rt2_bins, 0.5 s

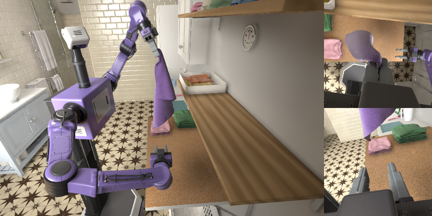R 494 -190 1076, -14 97 -21, 99 15 0, 36. L 460 36 1493, 41 -13 -91, 4 -99 16, 7. Base. Camera 597 -817 1647, -12 87 -47, 99 12 -3

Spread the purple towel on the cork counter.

0 128 128 128 128 128 128 159 128 128 128 128 128 128 243 128 128 128
